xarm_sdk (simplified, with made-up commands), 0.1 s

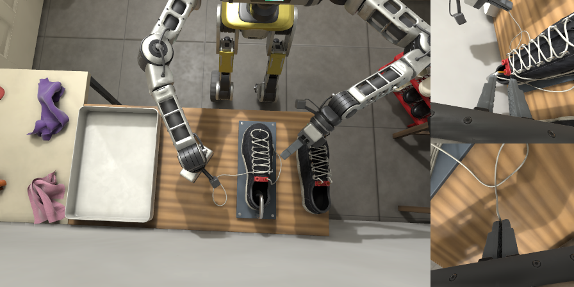R 603 -191 932, 5 6 -100, 86 -51 1, 3. L 558 71 1040, 60 -62 -50, -35 36 -86, 20. Base. Camera 687 -129 1866, -18 -2 -98, -5 100 -1
right.set_servo_cartesian([603.1, -191.0, 932.3, 179.5, -4.3, 59.3])
right.set_gripper_position(24)
left.set_servo_cartesian([557.6, 71.0, 1039.5, -120.2, -0.3, -136.0])
left.set_gripper_position(155)
base.move(0.0, 0.0, 0.0)

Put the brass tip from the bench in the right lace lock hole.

right.set_servo_cartesian([608.3, -164.2, 960.2, 179.4, -22.1, 58.7])
right.set_gripper_position(4)
left.set_servo_cartesian([557.4, 70.8, 1039.0, -120.2, -0.3, -136.0])
